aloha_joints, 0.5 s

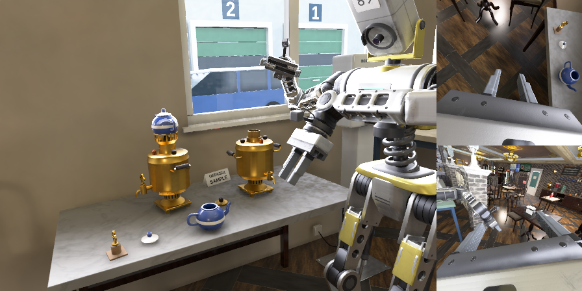R joints -28 70 66 144 -57 40 -33, 318 -194 586, 60 80 -7, 76 -54 37, 110. L joints 87 36 -92 120 -129 82 82, 472 86 315, 59 -5 -81, -9 -100 0, 36. Torso joints 455. Base. Camera 874 689 565, -33 -92 -22, -93 35 -6
[1.525, 0.632, -1.611, 2.098, -2.259, 1.425, 1.436, 0.33, -0.489, 1.215, 1.150, 2.509, -0.988, 0.705, -0.576, 1.00, 0.455, 0.000, 0.000, 0.000]

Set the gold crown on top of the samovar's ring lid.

[1.524, 0.634, -1.610, 2.094, -2.258, 1.420, 1.432, 0.33, -0.491, 1.221, 1.144, 2.505, -0.989, 0.700, -0.580, 1.00, 0.454, -0.062, 0.005, -0.158]
